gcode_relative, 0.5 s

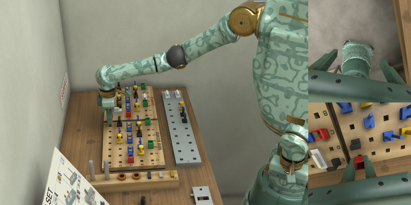R 242 -709 855, 0 0 -100, 81 59 0, 22. L 346 43 899, 0 0 -100, 0 -100 0, 110. Base. Camera 1315 165 1774, -73 -45 -52, -52 85 0

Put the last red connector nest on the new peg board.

T1 G91 G1 X0.0 Y0.3 Z-4.1 A0.0 B0.0 C0.0 S0.0
